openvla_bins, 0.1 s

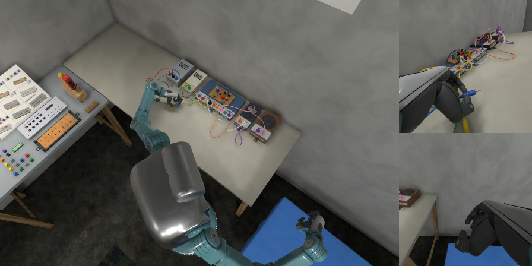R 497 392 1199, -21 -2 98, 88 -44 18, 9, tips 17 30 107, 18 64 108, 6 43 74. L -152 -186 1728, 26 71 66, -90 43 -11, 0, tips 18 -35 106, 19 -56 108, 6 -44 66. Base. Camera 1527, -3 -44 -90

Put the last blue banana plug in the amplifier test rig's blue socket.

128 128 128 128 128 128 24 128 128 128 128 128 128 128 128 128 136 120 125 146 131 131 0 128 128 128 128 128 128 128 127 127 128 128 128
